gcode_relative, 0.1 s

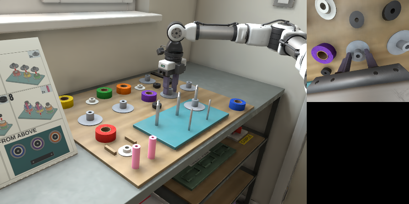R 750 -86 31, 0 0 -100, -1 -100 0, 40. Base. Camera 185 676 404, 59 -70 -41, -74 -67 7

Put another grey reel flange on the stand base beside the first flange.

G91 G1 X0.1 Y-0.2 Z-0.6 A0.0 B0.0 C0.0 S13.8
